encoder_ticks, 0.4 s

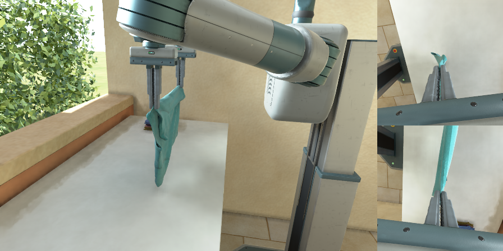R joints 100 42 -83 123 -76 97 -8, 484 -175 1152, -1 0 -100, 100 0 -1, 4. L joints 106 46 -91 124 105 -93 -12, 484 208 1151, 0 1 -100, 100 1 0, 4. Torso joints 786. Base. Camera 261 930 1339, 15 -94 -32, -98 -17 3
3186,2523,1098,3448,1179,3152,1962,4,3255,2577,1009,3457,3241,991,1910,4,786,0,0,2048

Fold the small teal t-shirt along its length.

3178,2525,1095,3438,1156,3147,1948,4,3246,2577,1009,3447,3222,999,1894,4,786,0,0,2048
